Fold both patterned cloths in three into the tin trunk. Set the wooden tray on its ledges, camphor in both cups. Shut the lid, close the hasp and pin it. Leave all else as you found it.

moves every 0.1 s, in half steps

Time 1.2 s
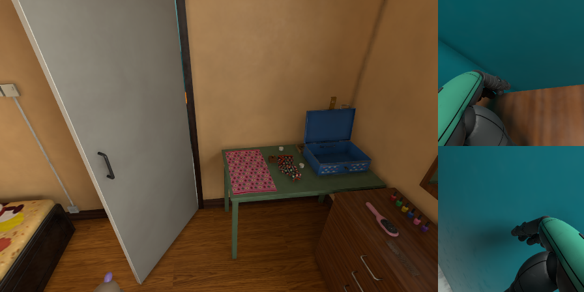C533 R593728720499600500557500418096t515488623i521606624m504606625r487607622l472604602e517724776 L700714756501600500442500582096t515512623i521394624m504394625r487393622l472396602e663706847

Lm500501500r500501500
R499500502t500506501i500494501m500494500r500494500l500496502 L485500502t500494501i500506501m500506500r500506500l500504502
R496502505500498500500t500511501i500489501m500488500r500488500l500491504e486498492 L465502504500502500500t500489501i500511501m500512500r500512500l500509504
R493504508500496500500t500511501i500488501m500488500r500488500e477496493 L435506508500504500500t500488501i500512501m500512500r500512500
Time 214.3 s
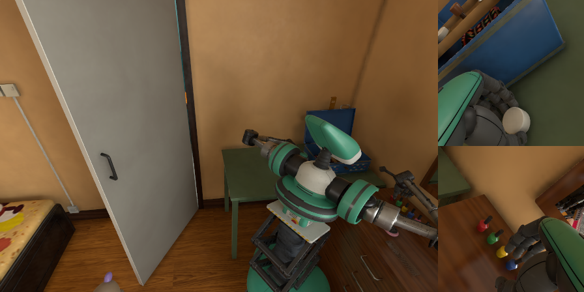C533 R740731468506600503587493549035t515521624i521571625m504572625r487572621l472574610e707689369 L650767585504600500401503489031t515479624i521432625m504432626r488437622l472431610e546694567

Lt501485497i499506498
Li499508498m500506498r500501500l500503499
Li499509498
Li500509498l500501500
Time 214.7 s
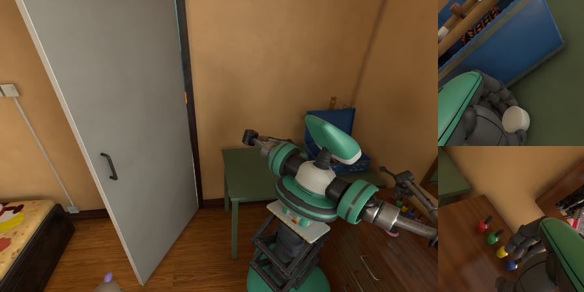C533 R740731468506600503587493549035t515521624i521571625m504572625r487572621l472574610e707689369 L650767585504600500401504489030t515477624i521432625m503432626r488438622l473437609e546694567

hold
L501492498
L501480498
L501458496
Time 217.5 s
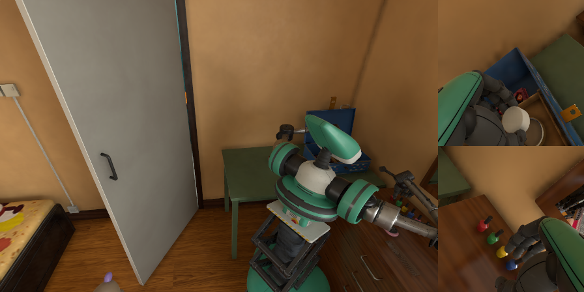C533 R740731468506600503587493549035t515521624i521571625m504572625r487572621l472574610e707689369 L718733574503600500401503489030t515477624i521432625m503432626r488438622l473437609e608690574

hold
L493514502
L487530502
L487540502
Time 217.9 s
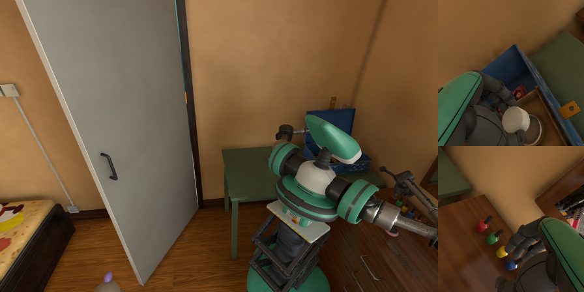C533 R740731468506600503587493549035t515521624i521571625m504572625r487572621l472574610e707689369 L716736574504600500401504489030t515477624i521432625m503432626r488438622l473437609e606691574

L489538501
L493532502
L498524501
L500514500
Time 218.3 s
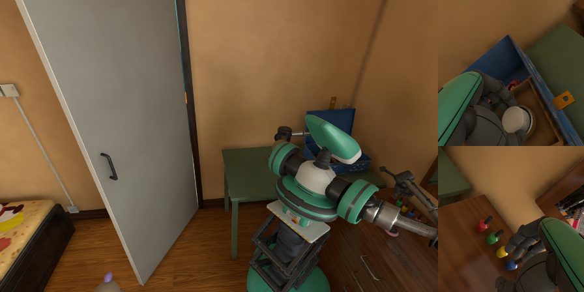C533 R740731468506600503587493549035t515521624i521571625m504572625r487572621l472574610e707689369 L715743574504600500401504489030t515477624i521432625m503432626r488438622l473437609e605694575

hold
hold
hold
Rt500502500i500498500m500498500r500498500l500498500 Lt500489498i499506499m501505499
Rt500505500i500496500m500495500r500496500l500496500 Lt500496500i500502500m500502500
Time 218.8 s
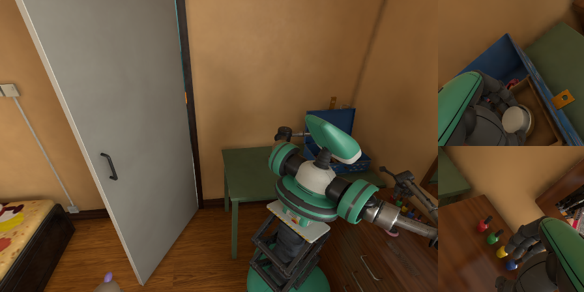C533 R740731468506600503587493549033t515523624i521570625m504571625r487571621l472573610e707689369 L715744574504600500401504489030t514477624i521432626m504432626r488438622l473437609e605694575

Rt500501500i500501500m500501500 Lt500501500i500499500m500499500r500499500
Rt500506499i500497500m500499500 Lt500501500i500499500r500498500l500498500
Rt500501500i500498500m500498500 Lt500502500i500498500m500498500r500497500l500497500
Rt500504500m500498500 Lt500502500i500498500m500498500r500497500l500497500
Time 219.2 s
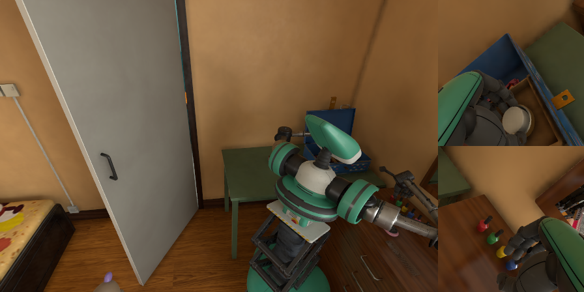C533 R740731468506600503587493549027t515527624i521568625m504569625r487568621l472570610e707689369 L715744574504600500401504489034t514479624i521430626m503430626r488436622l473435609e605694575

Rt501512497i500494498m500496499 Lt500505500i500494500m500493500r500493500l500493500
Rt500501500i500499500m500499500 Lt501505500i500493500m500492499r500486500l500487500
Rt499496501i500502501 Ll500487500
Rt499493502i500503501
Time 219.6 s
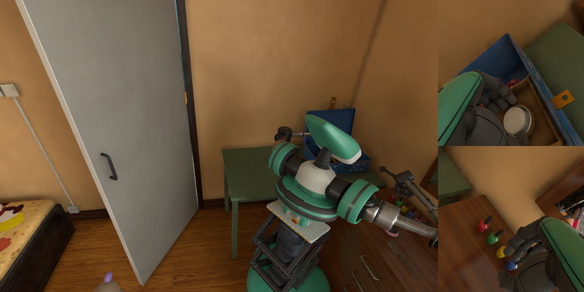C533 R740731468506600503587493549022t515530624i521566625m504567625r487568621l472570610e707689369 L715744574504600500401504489047t515484624i521423626m503422625r487423622l473422610e605694575

Lm501499500
hold
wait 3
L500490500
L500478500
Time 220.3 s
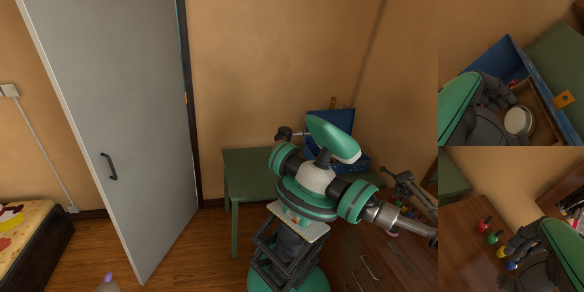C533 R740731468506600503587493549025t515527624i521567625m504567625r487568621l472570610e707689369 L715743574504600500401504489048t515485624i521422626m504422625r487421622l473419609e605694575

L500456500
L496438501e493470502
R502498501 L480430505502494499500
R504498501 L459432513502486499500
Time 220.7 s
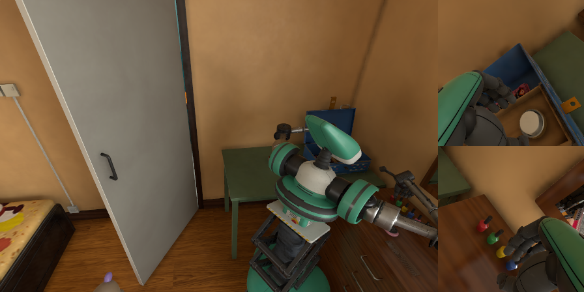C533 R741731468506600503587493549025t515527624i521567625m504567625r487568621l472570610e707689369 L713731575504600501401504486048t515485624i521422626m504422625r487421622l473419609e603689575

R506496502 L430442525503476497500
R505496504 L409456534504468495500
R505496504 L397476539504466493500
R504498501 L395494538504464495500
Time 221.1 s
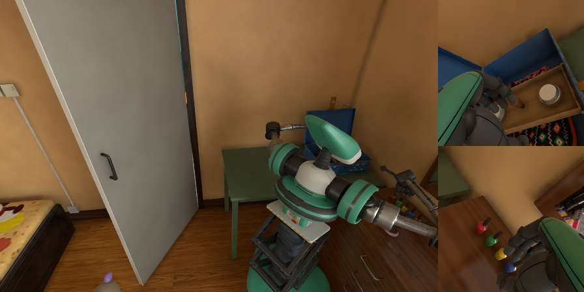C533 R742730469506600503587493549025t515527624i521567625m504567625r487568621l472570610e708689370 L694723582508600505407510465048t515485624i521422626m504422625r488421622l473419609e586686578

R502498499500502500500 L395506538504464495500
L395514538504464495500
R501498498 L393518540504464495500
L393520540504464495500
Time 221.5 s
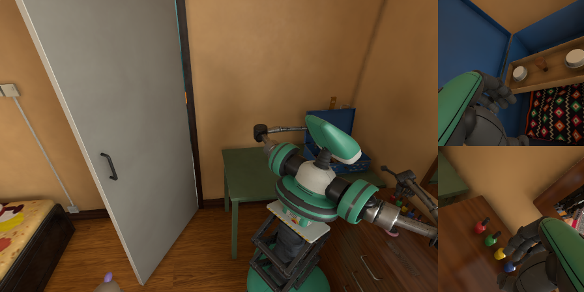C533 R742730468506600503587493548025t515527624i521567625m504567625r487568621l472570610e708689370 L672726591511599511420515442048t515485624i521422626m504422625r488421622l473419609e564689575

R499498498 L397526539504464495500
R497498497 L400536537501466496500
R493500494 L404548535503466497500
R492500493 L411556533503468497500
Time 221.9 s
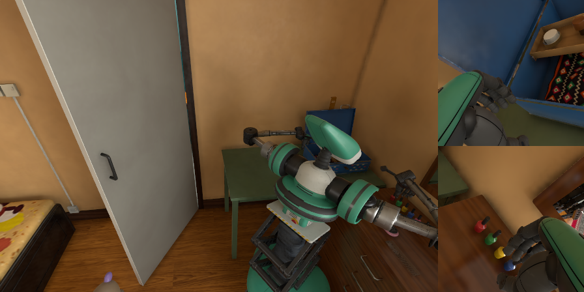C533 R741730467506600503587493548025t515527624i521567625m504567625r487568621l472570610e707689369 L652734598512598516438520424048t515485624i521422626m504422625r488421622l473419609e547691567

R492500493 L430550525503476497500
R493500496 L449536518501484498500
L472520511500490500500
hold
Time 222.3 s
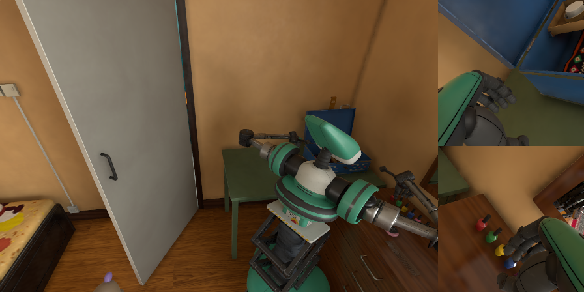C533 R740730467506600503587493548025t515527624i521567625m504567625r487568621l472570610e706689368 L642740602512598518446521418048t515485624i521422626m504422625r488421622l473419609e539691562

hold
hold
hold
B500500505
B500500514
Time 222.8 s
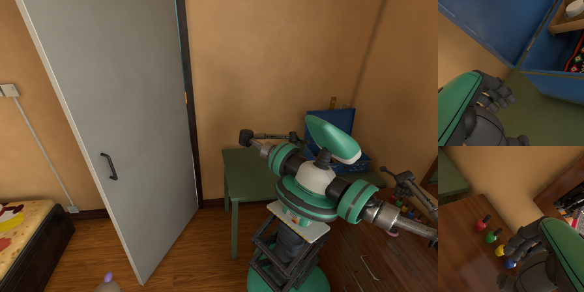C533 R740730467506600503587493549025t515527624i521567625m504567625r487568621l472570610e707689369 L642740602511598518447521418048t515485624i521422626m504422625r488421622l473419609e539691562

B501500524
B501501534
B501501544
B501501554
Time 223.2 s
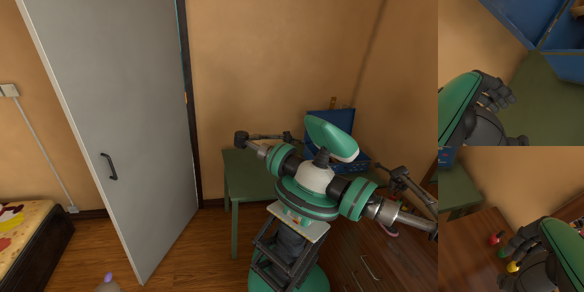C533 R738730481506600504582493557025t515527624i521567625m504567625r487568621l472570610e714689379 L628740606509598519455521413048t515485624i521422626m504422625r488421622l473419609e528691556

B502500562
B502500569
B502501574
B502501578
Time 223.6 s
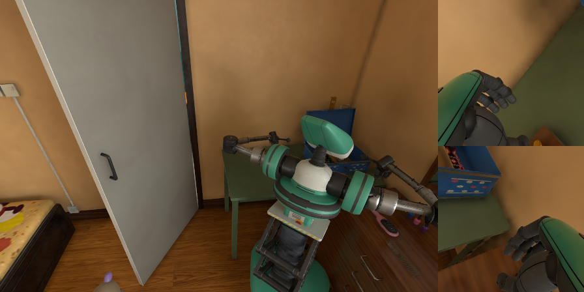C533 R730730507505600505570493572025t515527624i521567625m504567625r487568621l472570610e725689403 L597740608506598520472521406048t515485624i521422626m504422625r488421622l473419609e509691540

B502501582
B502501584
B502501584
B502501583
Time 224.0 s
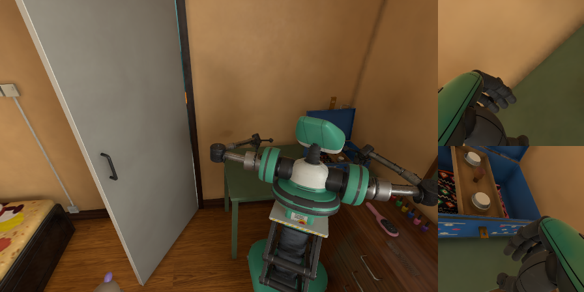C533 R712730537504600506551493586025t515527624i521567625m504567625r487568621l472570610e733689434 L560740603501598521495521402048t515485624i521422626m504422625r488421622l473419609e491691516

B502501581
B502501577
B502501572
B502501566
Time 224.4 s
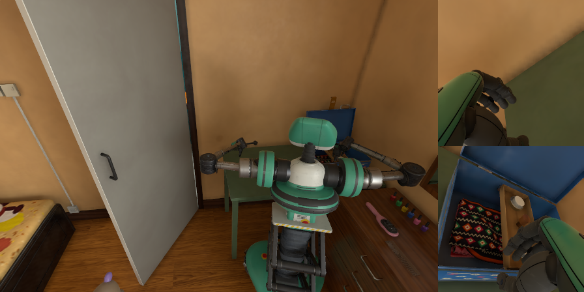C533 R690730560502600506530493595025t515527624i521567625m504567625r487568621l472570610e733689465 L526740591496598520517521404048t515485624i521422626m504422625r488421622l473419609e479691491

B501500558
B501500549
B501501540
B501501531
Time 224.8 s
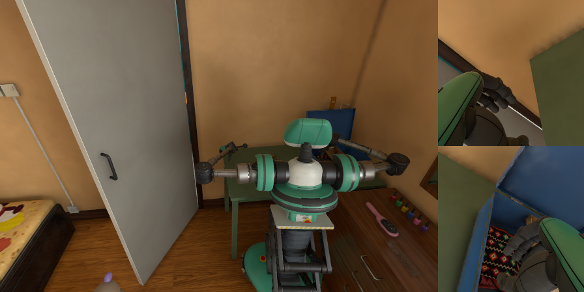C533 R673730572501600507516493599025t515527624i521567625m504567625r487568621l472570610e730689485 L506740578493598520531521407048t515485624i521422626m504422625r488421622l473419609e474691472

B501500521
B500500510
hold
hold
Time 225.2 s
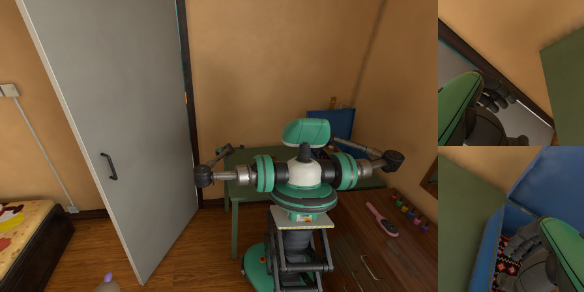C533 R668730575501600507512493599025t515527624i521567625m504567625r487568621l472570610e728689490 L501740575492598519535521409048t515485624i521422626m504422625r488421622l473419609e473691467

hold
hold
R511488512504500499500 L505500504500502500500
R527472522509498498500 L510498507
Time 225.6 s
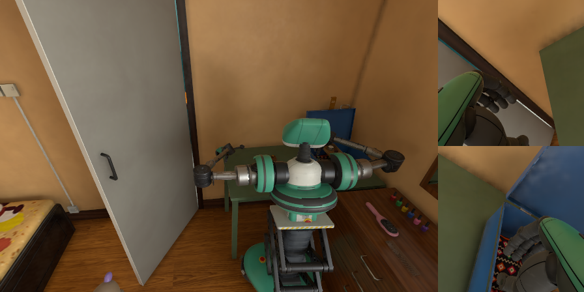C533 R669729576501600508512492599025t515527624i521567625m504567625r487568621l472570610e728689489 L502740575493598519534521408048t515485624i521422626m504422625r488421622l473419609e473691468

R545454538514498496500 L515496513502504501500
R556442550518496495500 L518496518502506501500
R561436555520496495500 L522498519502508501500
R563436556522496496500 L524498519502508501500
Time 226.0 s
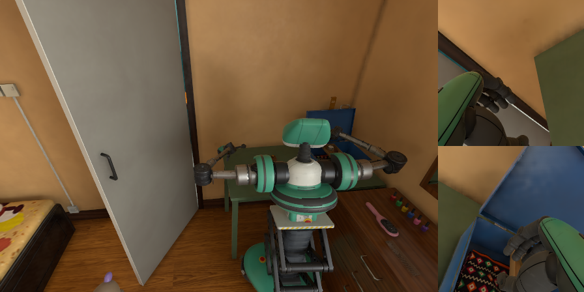C533 R680718585504598519509481598025t515527624i521567625m504567625r487568621l472570610e729689486 L506740578493598521531522407048t515485624i521422626m504422625r488421622l473419609e473691472

R563434556523498494500 L525498516502508501500
R563434556523498494500 L525496514502508501500
R563434556523496494500 L526496512502508501500
R563436556521496494500 L526496512502508501500
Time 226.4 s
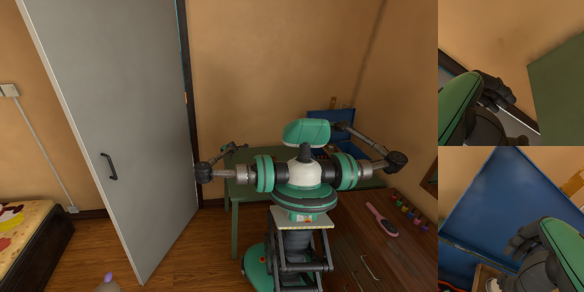C533 R691706596507594532506467594025t515527624i521567625m504567625r487568621l472570610e729688486 L510739581494597522526523406048t515485624i521422626m504422625r488421622l473419609e473692476

R563436556521496494500 L526498510502506499500
R563438556522498496500 L528498510502506499500
R563436556522498496500 L526496510502508501500
R563436556523496494500 L527496508502508501500
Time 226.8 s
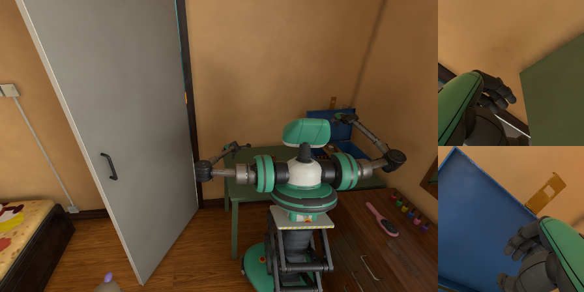C533 R706691610509588547502452588025t515527624i521567625m504567625r487568621l472570610e728687490 L517739584495597524520524405048t515485624i521422626m504422625r488421622l473419609e474692480

R563436556523496494500 L527498508502508501500
R563436556523498494500e492488527 L529498506502508501500
R563436556523498494500e490482533 L528496504502508501500
R563436556523496494500 L529496500502506501500
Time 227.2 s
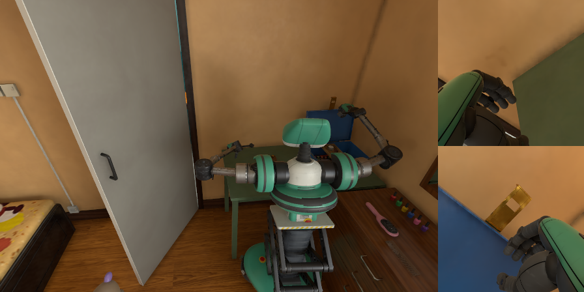C533 R720677622511579560497439579025t515527624i521567625m504567625r487568621l472570610e726684496 L522738585496597526515526405048t515485624i521422626m504422625r488421622l473419609e474692483

R563438556523496494500 L530498498502506501500
R559438555523498494500 L530498498502508501500
R549450546518498495500 L523498498
R534464533513498498500 L515498498502504499500
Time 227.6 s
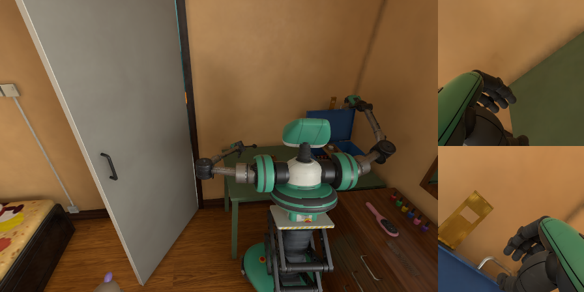C533 R732665633512569571493429570025t515527624i521567625m504567625r487568621l472570610e722681505 L528738585496596527510527404048t515485624i521422626m504422625r488421622l473419609e475693485

R518480518507500498500 L509498498
hold
hold
hold
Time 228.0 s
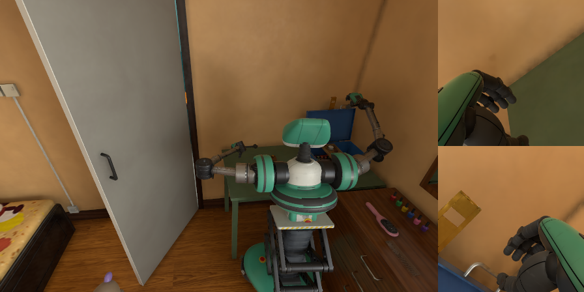C533 R734662636513567573492427568025t515527624i521567625m504567625r487568621l472570610e720681508 L529738585497596528510528404048t515485624i521422626m504422625r488421622l473419609e475693485

hold
hold
L498500499
R498500501 L496500499
hold
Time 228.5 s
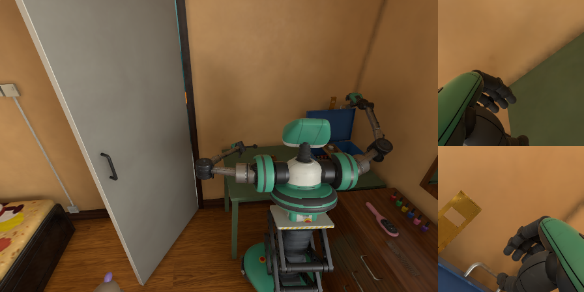C533 R734662636513567573492427568025t515527624i521567625m504567625r487568621l472570610e720681508 L529738585497596528510528404048t515485624i521422626m504422625r488421622l473419609e475693485

hold
hold
R502508509t500501500i500499500m500499500r500498500l500498500
R503518520
R502528530502500501500
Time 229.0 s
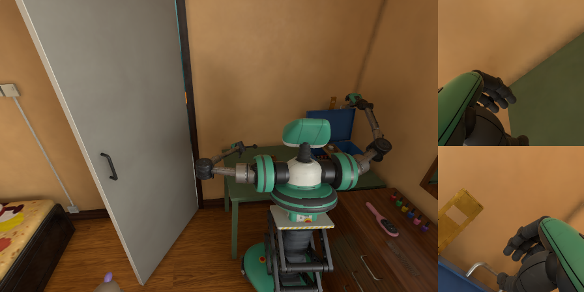C533 R734664638513567573492427568024t515527624i521566625m504566625r487567621l472569610e720681510 L529738585497596528510528404048t515485624i521422626m504422625r488421622l473419609e475693485

R504532535
R505530533
R504526528
R504520522500500500500
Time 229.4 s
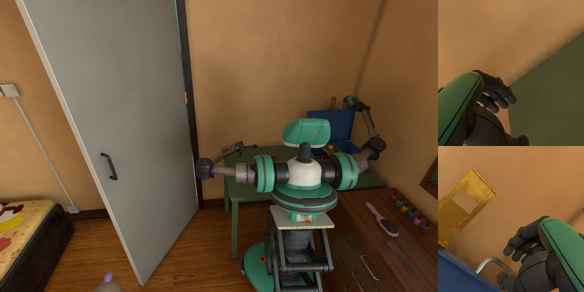C533 R735671645513567574493427568024t515528624i521566625m504566625r487566621l472568610e716683515 L529738585497596528510528404048t515485624i521422626m504422625r488421622l473419609e475693485

R503514518
R501508511
hold
hold
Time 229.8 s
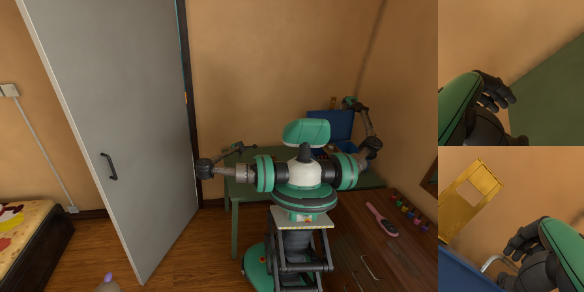C533 R735673647513567574493427568023t515528624i521566625m504566625r487566621l472568610e714683518 L529738585497596528510528404048t515485624i521422626m504422625r488421622l473419609e475693485

hold
R500502500t500505500i500496500m500495500r500496500l500494500
hold
R501502496i500495500m500495500r500496500
R503500488t500502499i500499500m500499500r500497500
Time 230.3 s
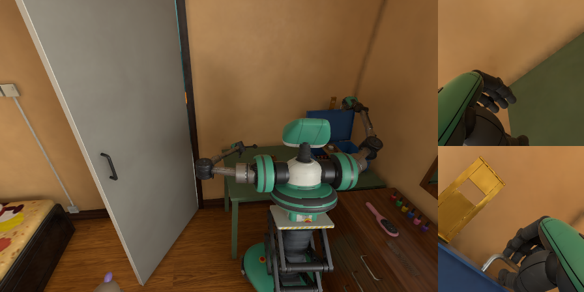C533 R736673647513567574493427568014t515533624i521562625m504561625r487562621l472563610e714683518 L529738585497596528510528404048t515485624i521422626m504422625r488421622l473419609e475693485

R506496471t501509497i500495498m500498499
R508492450t500502500i500499500m500499500
R510492430t501508498i499495499m500496499r500495500l500495500 L501498498
R510496415t501513495i499491497m500494498e547506412
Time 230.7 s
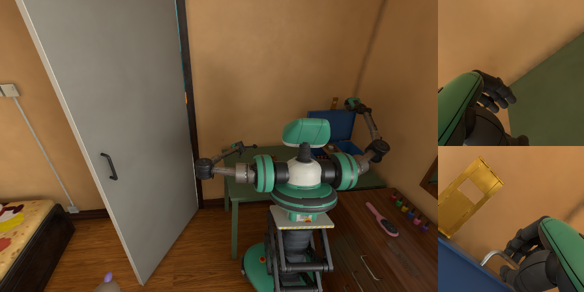C533 R737672638513566574492426567008t515538623i521561625m504562626r487560622l472561610e721685508 L529738585497596528510528404048t515485624i521422626m504422625r488421622l473419609e475693485

R513502404t500496501i500499500m500498499r500501500l500501500
R515512400498498501500t499491503m500499500
R515522398t499490503
R513526398t500496501r501499499
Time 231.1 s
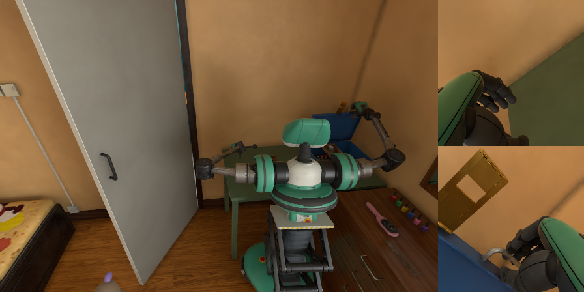C533 R739672621513566574492426567009t515536624i521560625m504560625r487562622l472562610e729687488 L529738585497596528510528404048t515485624i521422626m504422625r488421622l473419609e475693485

R513532398
R512540401t499496501
R511548405t499495501e499524398
R510554407t499495501
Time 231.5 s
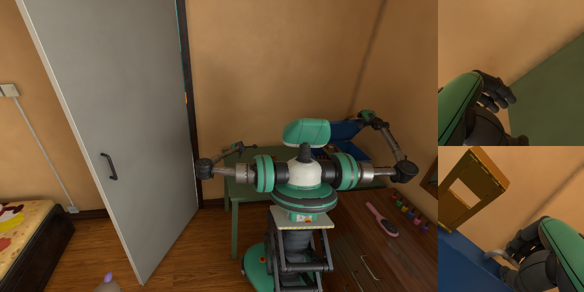C533 R741680597514566574492426567009t515536624i521560625m504560625r488561621l472562610e730691466 L529738585498596528510528404048t515485624i521422626m504422625r488421622l473419609e475693485

R511560414
R511566418t499496501
R510572422
R509576426t500499501
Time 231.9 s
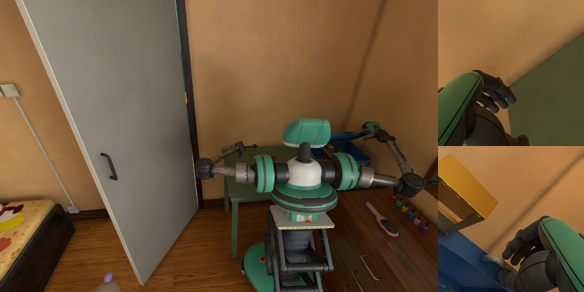C533 R744693579514566574492427567015t514530625i521560625m504560625r488561621l472562610e726696447 L529738585497596528510528404048t515485624i521422626m504422625r488421622l473419609e475693485

R509580432t500502500
R508582438
R506586445t500504499
R504586451499498502500t500505499
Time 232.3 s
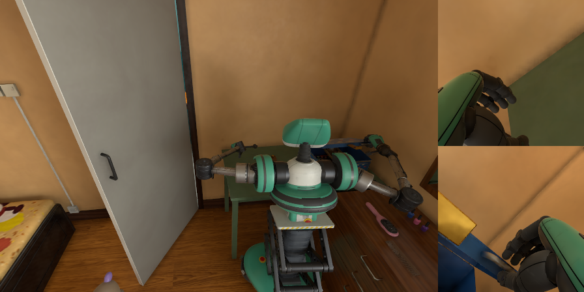C533 R745710566514566574492427567015t515530625i521560625m504560625r488561621l472562610e718709436 L529738585497596528510528404048t515485624i521422626m504422625r488421622l473419609e475693485

R505582462t500505499
R502576471t500505499
R502566480t500506499
R500558485t500507498i500498500
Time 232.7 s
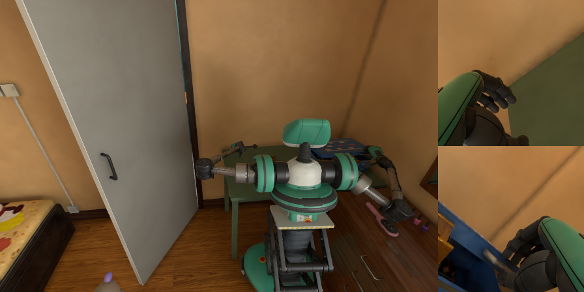C533 R746726559513566574492426567017t515529626i521562626m504560625r488561621l472562610e710723432 L529738585497596528510528404048t515485624i521422626m504422625r488421622l473419609e475693485

R501550490t500509498
R500544494t500510497i500496499e488514497
R499534498t500512497e497500495
R501526498t500513496i500495499e501494496
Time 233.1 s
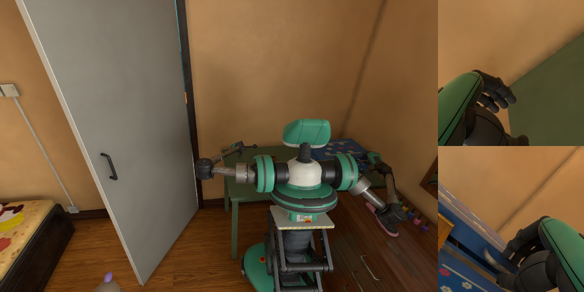C533 R746736557513566574492426567019t515527626i521563626m504560625r488561621l472562610e706728432 L529738585497596528510528404048t515485624i521422626m504422625r488421622l473419609e475693485

R500516500t500515496i500494499e502494499
R500514500t500516495i500493498e503492497
R499516502t500517495i500491498
R501516504t500517495i500489497
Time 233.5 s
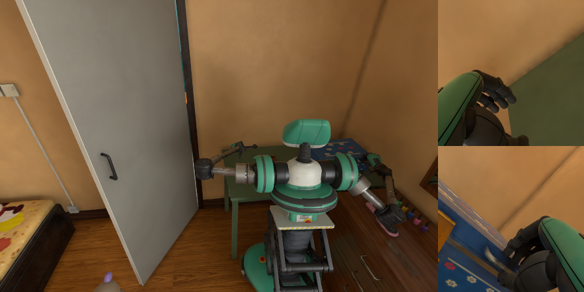C533 R746738557513565575492425566018t515530625i521566627m504560625r488561621l472562610e705728432 L529738584497596528510528404048t515485624i521422626m504422625r488421622l473419609e475693485

Ri501487496
R500514506t501516495i501485496
Rt501516495i500484495
Rt501516495i500482495
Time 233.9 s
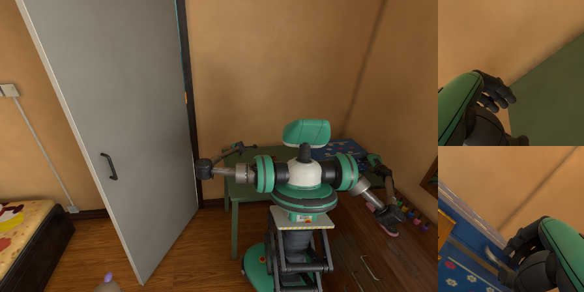C533 R746738556513565575493425566017t515532625i521567627m504560625r488561621l472562610e705729432 L529738584497596528510528404048t515485624i521422626m504422625r488421622l473419609e475693485

R501502502500500500500t500517495i500481494
Ri500479494
Rt500518495i499478493
Rt500519494i498478493
